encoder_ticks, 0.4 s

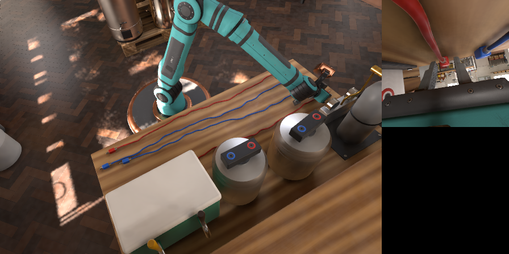R joints -33 17 108 73 43 -106, 651 561 18, 4 81 -59, -100 4 0, 36. Camera 1039 -292 893, -53 22 -82, 50 86 -10
1670,2244,3278,2877,2541,839,36

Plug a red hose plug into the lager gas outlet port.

1670,2245,3278,2876,2541,840,0
